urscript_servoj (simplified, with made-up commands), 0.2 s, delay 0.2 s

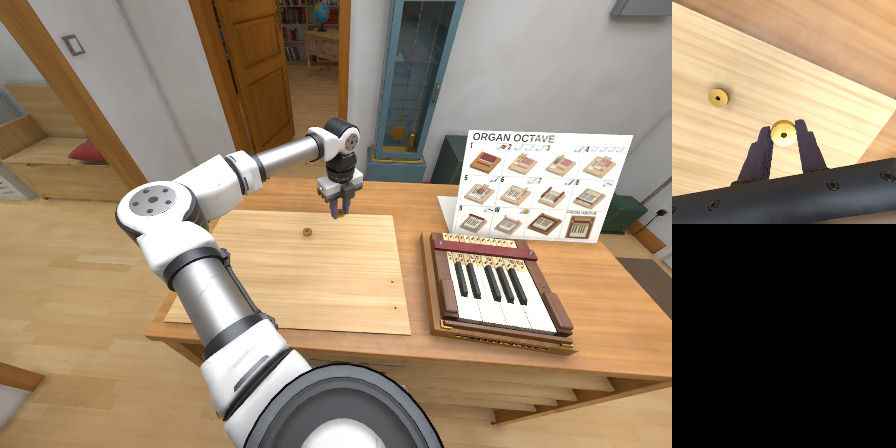R joints -53 101 90 99 79 88 -81, 759 29 990, 0 0 -100, 59 -81 1, 27. Torso joints 666. Base. Camera 251 6 1459, 70 5 -71, 7 -100 0
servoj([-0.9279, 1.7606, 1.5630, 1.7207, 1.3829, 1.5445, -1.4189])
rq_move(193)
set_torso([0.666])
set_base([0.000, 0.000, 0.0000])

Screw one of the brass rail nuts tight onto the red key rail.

servoj([-0.8024, 1.8267, 1.5364, 1.7916, 1.3206, 1.5464, -1.8562])
rq_move(255)
set_torso([0.665])
